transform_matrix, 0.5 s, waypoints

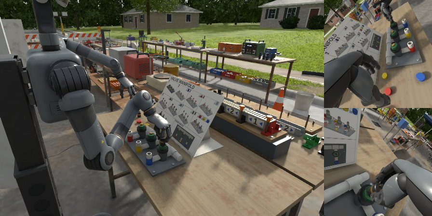R 449 -169 134, 0 0 -100, 44 -90 0, 20, tips 17 29 123, 25 65 125, 6 66 125, -14 43 57. L 464 298 205, 0 0 -100, -45 89 0, 69, tips 17 -4 124, 27 -89 125, 6 -90 125, -13 -40 66. Base. Camera -14 -903 665, 49 78 -39, 85 -53 0
right matrix: 0.900 0.435 -0.002 0.449 0.435 -0.900 0.000 -0.169 -0.002 -0.001 -1.000 0.134; gripper: 0.020; thumb: 0.017 0.029 0.123; index: 0.025 0.065 0.125; middle: 0.006 0.066 0.125; ring: -0.014 0.043 0.057
left matrix: -0.895 -0.446 0.001 0.464 -0.446 0.895 -0.001 0.298 0.000 -0.001 -1.000 0.205; gripper: 0.069; thumb: 0.017 -0.004 0.124; index: 0.027 -0.089 0.125; middle: 0.006 -0.090 0.125; ring: -0.013 -0.040 0.066
base: 0.000 0.000 0.000

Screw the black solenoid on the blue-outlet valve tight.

right matrix: 0.819 0.574 -0.001 0.448 0.574 -0.819 -0.001 -0.169 -0.002 0.000 -1.000 0.135; gripper: 0.034; thumb: 0.017 0.021 0.123; index: 0.026 0.074 0.125; middle: 0.006 0.075 0.124; ring: -0.014 0.042 0.060
left matrix: -0.895 -0.446 0.001 0.463 -0.446 0.895 -0.001 0.298 -0.001 -0.001 -1.000 0.205; middle: 0.006 -0.089 0.125; ring: -0.013 -0.041 0.066
